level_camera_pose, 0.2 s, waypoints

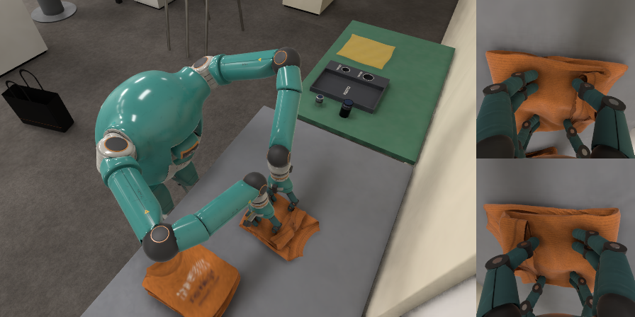R 93 969 484, 19 98 -6, -80 19 57, 51, tips 0 -35 145, 12 34 146, -12 34 147. L 155 970 567, 13 98 -15, 81 -19 -56, 53, tips 0 35 146, 12 -35 146, -12 -35 147. Base. Camera 1000, 0 78 63, 100 0 0
R523742371519598494420519557051t500500500i500500500m500500500 L539742392513598485581481444053t500500500i500500500m500500500 B500500500

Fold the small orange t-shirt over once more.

R523743371519598494420519557057i500506501m500505501 L539743392513598484580480444059i500491501m500497501 B499500500
